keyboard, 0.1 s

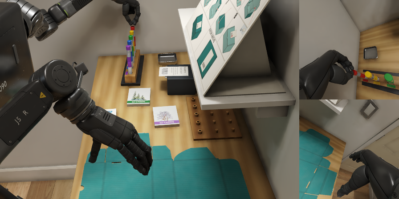R -90 545 618, 0 100 0, 99 0 -17, 96, tips 15 -12 123, 21 106 124, 4 106 125, -13 107 122, -28 104 102. L -107 619 1594, 0 100 0, -85 0 -53, 0, tips 16 -42 123, 23 -55 125, 6 -56 124, -10 -40 66, -21 -39 59. Base. Camera 807, -3 54 84, 100 5 0

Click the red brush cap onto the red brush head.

L> thumb 1 -10 -4 index 0 5 -3 middle 0 4 -3 ring 0 0 -3 little 0 -1 -1
